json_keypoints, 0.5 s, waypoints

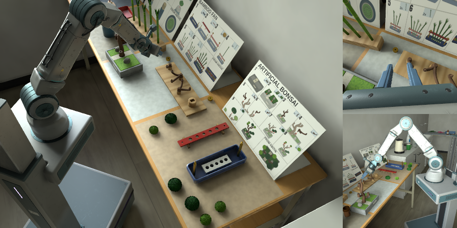R 635 -234 156, 65 -17 -74, -25 -97 0, 31. Base. Camera -539 -732 1214, 60 21 -77, 34 -94 1
{"arm": {"points": [556.8, -213.7, 244.9, 641.0, -208.9, 155.8, 628.2, -258.3, 155.7]}, "base": [0.0, 0.0, 0.000]}

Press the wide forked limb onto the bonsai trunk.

{"arm": {"points": [570.0, -282.5, 191.4, 640.6, -329.9, 102.9, 600.8, -362.0, 103.1]}, "base": [0.1, 0.0, 0.000]}
